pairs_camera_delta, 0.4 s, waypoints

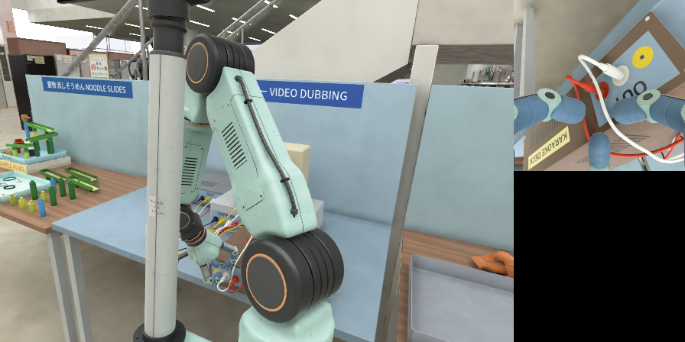R -99 278 867, 36 73 58, 22 -68 70, 26, tips 0 -21 133, 18 10 133, -18 11 133. Base. Camera 622, 4 -96 -29

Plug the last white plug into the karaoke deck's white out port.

position x=+1 y=+37 z=+25 rotation rx=+11.2 ry=-9.5 rz=-21.0 grip=+1 thumb thumb_x=+0 thumb_y=+0 thumb_z=+0 index index_x=+0 index_y=+0 index_z=+0 middle middle_x=+0 middle_y=+0 middle_z=+0 | base forward=+0 left=+0 turn_left=+0.0
